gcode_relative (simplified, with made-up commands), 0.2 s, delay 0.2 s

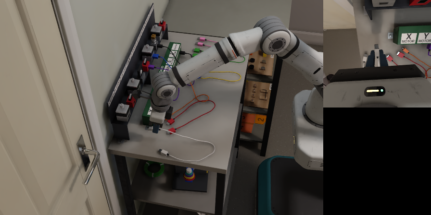R 684 236 74, 18 -1 -98, -5 -100 0, 13. Base. Camera 438 1260 1314, 14 -66 -73, -99 -15 -6

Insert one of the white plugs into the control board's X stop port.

G91 G1 X-8.8 Y-46.3 Z-0.4 A0.2 B0.0 C-0.8 S0.0
